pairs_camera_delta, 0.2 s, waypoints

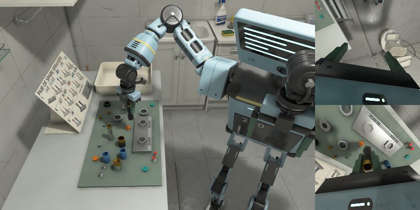R -133 24 1147, 0 76 65, 78 41 -48, 22. L 298 94 606, 0 77 64, 85 33 -40, 110. Base. Camera 912, 0 -77 -64

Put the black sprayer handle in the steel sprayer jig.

R: position x=+33 y=-1 z=+31 rotation rx=+0.4 ry=-2.1 rz=-2.2 grip=-12 | L: position x=+0 y=+0 z=+0
